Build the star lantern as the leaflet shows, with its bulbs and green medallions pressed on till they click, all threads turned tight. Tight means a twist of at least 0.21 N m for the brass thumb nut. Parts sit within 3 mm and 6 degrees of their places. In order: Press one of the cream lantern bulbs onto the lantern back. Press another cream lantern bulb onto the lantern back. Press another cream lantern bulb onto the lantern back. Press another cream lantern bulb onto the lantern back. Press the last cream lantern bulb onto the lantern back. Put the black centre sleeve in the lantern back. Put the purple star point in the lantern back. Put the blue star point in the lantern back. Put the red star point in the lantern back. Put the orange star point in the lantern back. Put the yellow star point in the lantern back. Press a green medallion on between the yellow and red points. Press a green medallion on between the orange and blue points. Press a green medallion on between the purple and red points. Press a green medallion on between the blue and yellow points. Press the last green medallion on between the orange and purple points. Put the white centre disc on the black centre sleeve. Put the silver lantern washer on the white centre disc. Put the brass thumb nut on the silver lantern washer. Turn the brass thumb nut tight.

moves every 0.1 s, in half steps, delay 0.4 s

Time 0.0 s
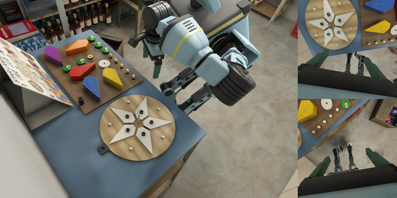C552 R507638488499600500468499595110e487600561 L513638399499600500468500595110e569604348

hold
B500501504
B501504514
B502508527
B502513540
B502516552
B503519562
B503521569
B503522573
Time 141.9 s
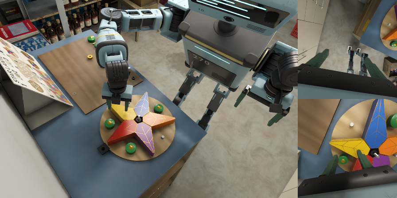C552 R483678376499600499600501495058e470626449 L602638348499600499420500560110e675607334

R451498622502488499500
R453498621502490499500
R453500621502490499500
R453500621502490499500
R452498620500490500500
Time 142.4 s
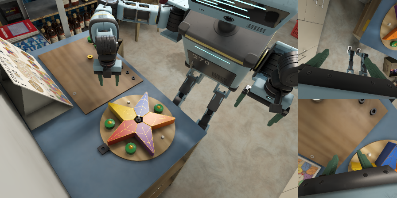C552 R470677409500600499600500505058e463629482 L602638348499600499420500560110e675607334

R453498621500488500500
R453498621503488501500
R453498621503490501500
R452498620500490500500e552518577
R452498620500490500500e552522568 Le496506497
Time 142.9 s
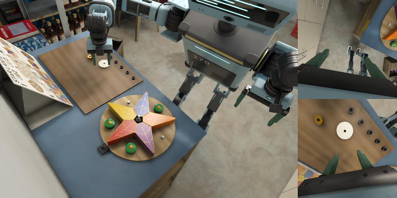C552 R458677441500600499599500515058e468633514 L602638348499600499420500560110e675607334

R455498621500490500500e550520558
R454498619500488500500e547514549
R456500618502488499500e541512540
R457500611501490502500e535508532
R466506591501494502500e525508521
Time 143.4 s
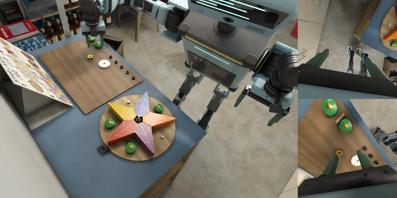C552 R445676473500600499597501525058e482637537 L602638348499600499420500560110e675608334

R475514565502496499500
R486520535
R496522511
R500516500501500502500
R499508498
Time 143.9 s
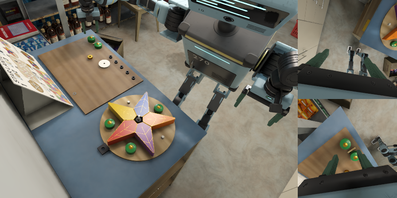C552 R434677501500600499595500533058e493640547 L602638348499600499420500560110e675608334

R499504498
hold
hold
hold
R500512500
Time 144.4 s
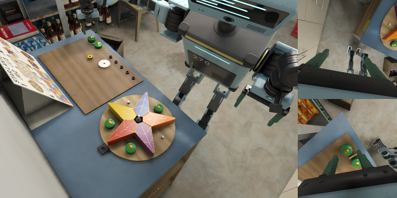C552 R433681504500600500594500533058e494641548 L602638348499600499420500560110e675608334

R497526499
R497538499
R497542499
R498538501e503506501
R498530501e503508501 Le502494504
R500518500
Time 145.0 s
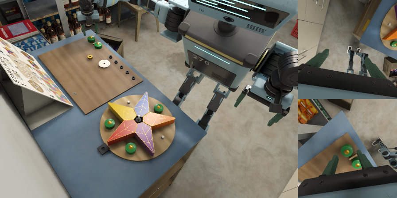C552 R433684503500600500594500533058e494641548 L602638348499600499420500560110e675608334

hold
hold
R500500500
hold
hold
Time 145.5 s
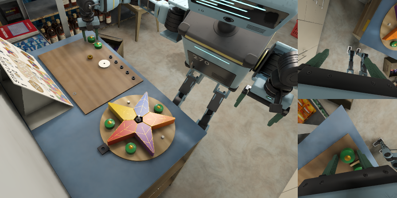C552 R432692503500600500594500533058e495641548 L602638348499600499420500560110e675607334

R500500500500500500460
R500500500500500500460
R500500500500500500460
R500500500500500500460
R500500500500500500490
R500500500500500500490
R500492500500500500490
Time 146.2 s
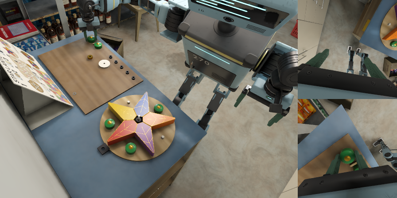C552 R432693503500600500594500533043e495641548 L602638348499600499420500560110e675607334

R500478500
R504464494
R509456482
R521462459
R537474432e484500485
R550488408e478500482
R555496397e470496474
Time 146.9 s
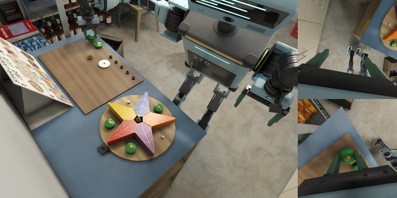C552 R432688503500600500594500533042e494641548 L602638348499600499420500560110e675607334

R559500390e464492466
R559500390
R559498390
R561500390
R561500390
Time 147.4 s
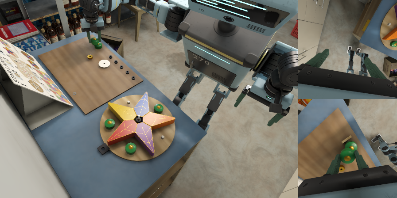C552 R443682484499600500594501533042e490640544 L602638348499600499420500560110e675607334

R561500390
R559500390
R561500390
R559500390e457480394
R559500390e464476386
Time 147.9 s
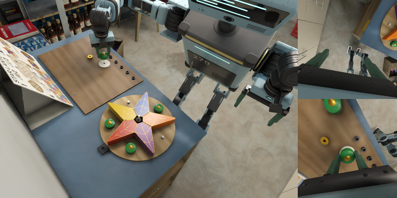C552 R459682455500600500594500533042e477636530 L602638348499600499420500560110e675607334

R559500390e474480384
R561500390e483486380
R560500392e493486377
R559500395e504488381
R552504409e509490396
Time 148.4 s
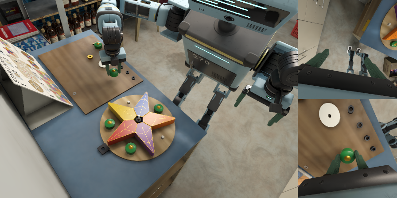C552 R476682426500600500594500533042e465631502 L602638348499600499420500560110e675607334

R538512431498500501500e512498426
R522518458
R509520482
R501522497
R498512501
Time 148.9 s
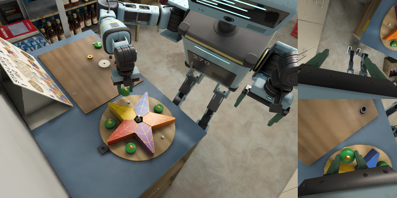C552 R491683398500600500594500533042e464627470 L602638348499600499420500560110e675607334

R500506500
hold
R500500500
hold
hold
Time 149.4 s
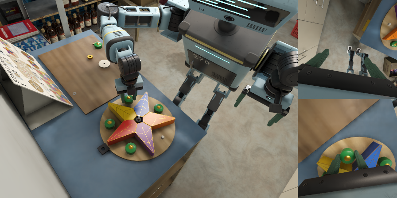C552 R494687393500600499594500533042e465629464 L602638348499600499420500560110e675607334

R499504503
R497508504
R499512503
R501514502
R500514500
R500514500
R500514500
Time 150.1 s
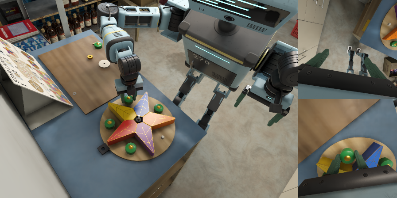C552 R494688393500600499594500533042e465630464 L602638348499600499420500560110e675607334

R500516500
R500518500
R500524500
R498526501502500499500
R497522499
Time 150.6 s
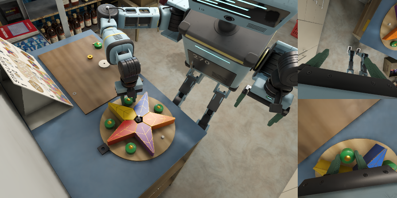C552 R494692393500600499594500533042e465631464 L602638348499600499420500560110e675607334

R497514499
R497506499
R497502499
R499498498
hold
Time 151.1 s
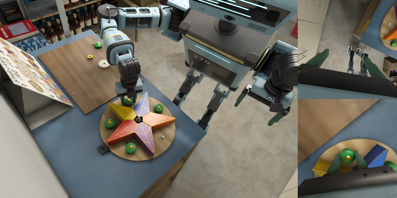C552 R494693393500600499594500533042e465632464 L602638348499600499420500560110e675607334

hold
R500498500500500500515
hold
hold
hold
R500492500
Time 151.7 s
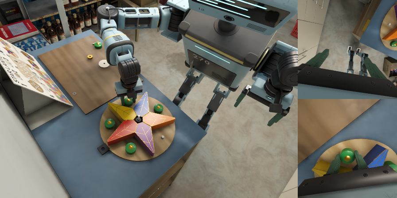C552 R494693393500600499594500533042e465632464 L602638348499600499420500560110e675607334

R500478500
R496462506
R490454520
R477458546500498500500
R461470578502494499500e489488585
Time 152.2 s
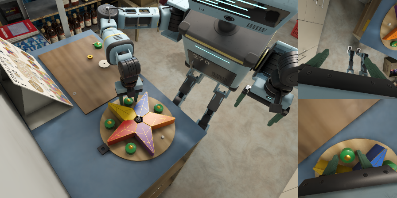C552 R494691393500600499594500533057e465632464 L602638348499600499420500560110e675607334

R448482602502494499500e492498614
R441490614500494500500e501510630
R439492619500494500500e514514633
R440494621502494499500e524518635
R440492621502494499500e535520625
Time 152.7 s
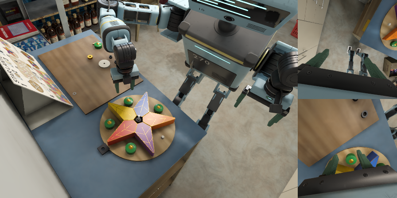C552 R488682405500600500593500536057e463628475 L602639348499600499420500560110e675607334

R439492619500494500500e543520619
R439492619500494500500
R439492619503494501500
R439494619503494501500
R440494621500494500500e561524578
